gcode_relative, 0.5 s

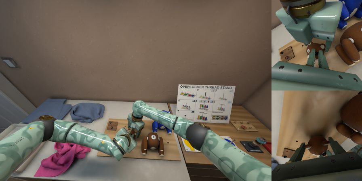R 451 36 66, -17 18 -97, -74 -67 1, 78. L 415 47 91, 62 -17 -76, -61 -72 -34, 12. Base. Camera 142 4 657, 79 4 -62, 5 -100 0

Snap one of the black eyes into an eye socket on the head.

T1 G91 G1 X0.0 Y0.0 Z0.0 A0.0 B0.0 C0.0 S76.6
T2 G91 G1 X-0.6 Y0.2 Z0.2 A0.1 B0.1 C0.1 S27.5
